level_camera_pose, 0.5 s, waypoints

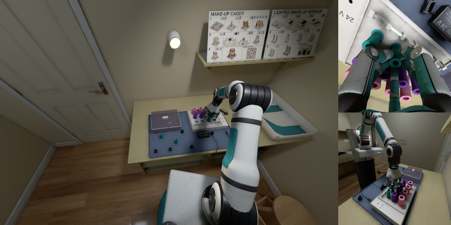R 356 753 608, 2 100 2, -98 2 19, 23, tips 0 -18 147, 19 -6 146, 12 17 146, -11 16 147, -17 -6 146. Base. Camera 868, 0 76 65, 100 0 0
R589688402502600502402502519023t500500500i500500500m500500500r500500500l500500500 B500500500

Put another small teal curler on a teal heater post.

R579680395502600502406501533049t500485500i512496501m508510501r492510500l487496501
